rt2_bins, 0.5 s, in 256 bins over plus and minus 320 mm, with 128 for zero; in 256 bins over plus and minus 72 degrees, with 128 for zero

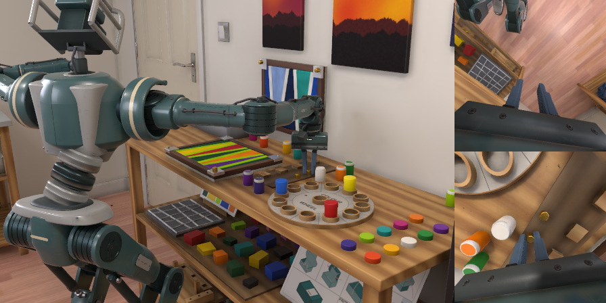R 363 -590 22, 0 0 -100, -23 97 0, 15. L 347 299 123, 0 0 -100, 1 100 0, 30. Base. Camera -1078 -998 541, 86 42 -29, 43 -90 -3

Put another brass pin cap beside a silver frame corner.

0 137 142 147 128 128 128 255 128 128 128 128 128 128 185 128 128 128
